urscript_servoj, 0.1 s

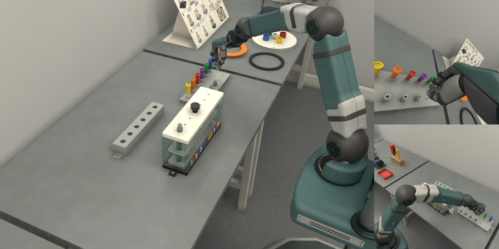R joints 30 25 95 19 0, 614 -301 125, 6 -4 -100, 87 -50 7, 5, tips 16 36 124, 24 54 125, 6 57 126. Torso joints 472. Base. Camera 24 1015 938, 38 -69 -62, -87 -49 2
servoj([0.5220, 0.4325, 1.6603, 0.3288, -0.0027])
rq_move(242)
set_thumb([0.016, 0.036, 0.124])
set_index([0.024, 0.054, 0.125])
set_middle([0.006, 0.057, 0.126])
set_torso([0.472])
set_base([0.000, 0.000, 0.0000])

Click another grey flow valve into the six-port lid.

servoj([0.4611, 0.3244, 1.7444, 0.3612, -0.0037])
rq_move(255)
set_thumb([0.017, 0.047, 0.121])
set_index([0.022, 0.048, 0.123])
set_middle([0.006, 0.050, 0.122])
set_base([0.000, 0.000, -0.0006])
